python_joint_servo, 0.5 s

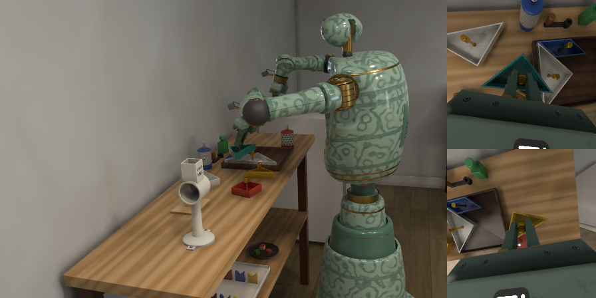R joints 95 66 -81 126 -135 106 26, 448 -283 200, 31 0 -95, 0 -100 0, 17. L joints 92 44 -92 123 -146 89 37, 480 132 140, 43 -14 -89, -32 -95 0, 17. Torso joints 343. Base. Camera -169 1954 709, 35 -89 -29, -94 -35 -7
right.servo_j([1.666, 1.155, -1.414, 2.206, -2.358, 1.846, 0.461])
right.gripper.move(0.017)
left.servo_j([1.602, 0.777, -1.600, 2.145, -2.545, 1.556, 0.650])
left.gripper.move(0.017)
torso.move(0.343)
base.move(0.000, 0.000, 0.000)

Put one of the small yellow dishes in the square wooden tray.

right.servo_j([1.665, 1.157, -1.414, 2.206, -2.358, 1.845, 0.459])
right.gripper.move(0.000)
left.servo_j([1.605, 0.758, -1.598, 2.133, -2.540, 1.557, 0.643])
left.gripper.move(0.000)
base.move(0.002, -0.010, -0.006)
